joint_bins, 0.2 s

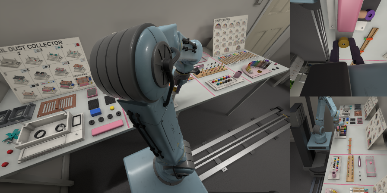R joints 114 -23 65 126 1 77 173, 312 -148 114, -1 0 -100, 97 25 -1, 24. Torso joints 296. Base. Camera 13 155 502, 61 -26 -75, -38 -92 0

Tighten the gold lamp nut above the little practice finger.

130 127 129 128 129 128 129 51 128 128 128 128
